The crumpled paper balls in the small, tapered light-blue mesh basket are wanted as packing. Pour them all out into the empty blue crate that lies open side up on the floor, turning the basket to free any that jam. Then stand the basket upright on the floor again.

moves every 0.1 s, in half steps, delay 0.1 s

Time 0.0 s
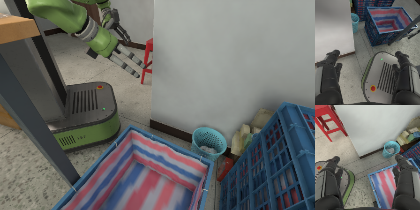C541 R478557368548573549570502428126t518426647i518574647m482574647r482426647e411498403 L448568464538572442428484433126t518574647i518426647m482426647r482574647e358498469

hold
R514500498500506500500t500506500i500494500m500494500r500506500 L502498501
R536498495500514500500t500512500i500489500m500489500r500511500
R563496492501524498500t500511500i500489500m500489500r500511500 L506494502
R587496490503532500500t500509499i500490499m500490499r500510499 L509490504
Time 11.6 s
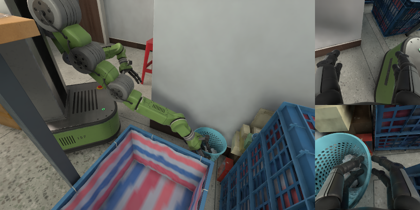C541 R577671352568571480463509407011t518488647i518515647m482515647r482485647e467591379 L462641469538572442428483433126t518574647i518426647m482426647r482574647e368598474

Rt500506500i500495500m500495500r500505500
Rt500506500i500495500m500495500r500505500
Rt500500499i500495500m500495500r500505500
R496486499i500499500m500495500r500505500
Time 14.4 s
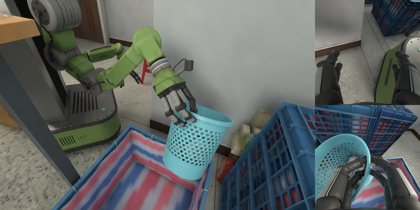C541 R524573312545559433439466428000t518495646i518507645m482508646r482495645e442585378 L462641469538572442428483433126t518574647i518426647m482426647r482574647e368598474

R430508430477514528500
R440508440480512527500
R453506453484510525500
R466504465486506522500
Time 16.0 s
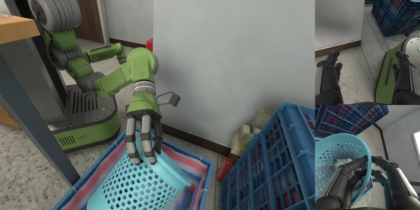C541 R501576286506546411467417455000t518496646i518508646m482507646r482495645e442588376 L462641469538572442428484433126t518574647i518426647m482426647r482574647e368598474

R498502489484498545500
R505504494483498547500
R510502500484496548500
R514506505487496548500
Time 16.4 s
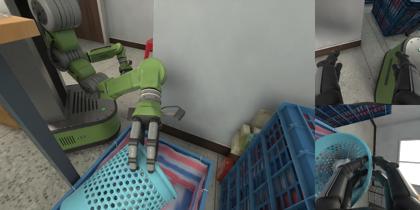C541 R501577284493535406499406465000t519496646i518508646m482507645r482495645e444589376 L462641469538572442428484433126t518574647i518426647m482426647r482574647e368598474

R517508508487496548500
R522510511487496548500
R524512515487498548500
R526514519487498548500
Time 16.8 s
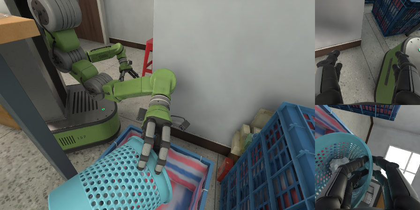C541 R505579286486522404533409474000t519496645i518508646m482507645r482495645e448589377 L462641469538572442428484433126t518574647i518426647m482426647r482574647e368598474

R526516519489498549500
R524518521489498549500t500529481i499458468
R524522521489500549500
R523526520489502549500
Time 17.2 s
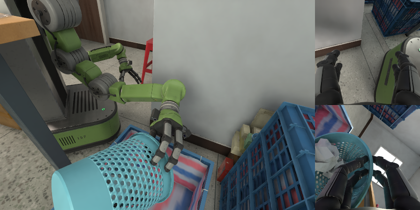C541 R511583290481508402563425482000t519497645i518509646m482507646r482495645e451590378 L462641469538572442428484433126t518574647i518426647m482426647r482574647e368598474

R522528517489504549500
R518530516490504547500
R515532514490506547500
R513532512490508547500
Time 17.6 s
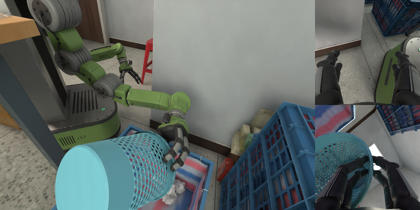C541 R515589293478493403585450484000t518497645i518509646m482507646r482495645e456590378 L462641469538572442428484433126t518574647i518426647m482426647r482574647e368598474

R511530508492508544500
R507528508493508540500
R504526505495508534500
R504522505496506529500
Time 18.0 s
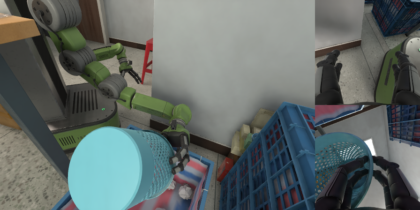C541 R517596295476480405596478481000t518497645i518509646m482507646r482495645e461589376 L462641469538572442428484433126t518574647i518426647m482426647r482574647e368598474

R502516504495506524500t500528481i500457467m500459467
R500512503497504518500
R499506502498502509500
R497500500
